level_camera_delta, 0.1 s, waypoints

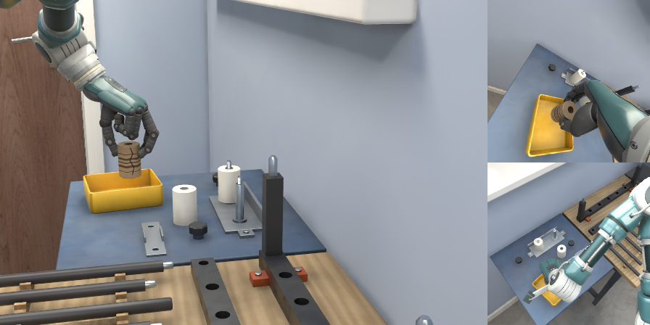R -211 300 1085, -1 100 -1, 100 1 -4, 32, tips 15 24 124, 24 71 125, 7 72 125, -10 43 56, -22 42 51. Base. Camera 1197, 0 29 96, 100 0 0

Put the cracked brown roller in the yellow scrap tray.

R501532500500500500486t501520495i499491498m500492498r500499501l501499501 B500500500
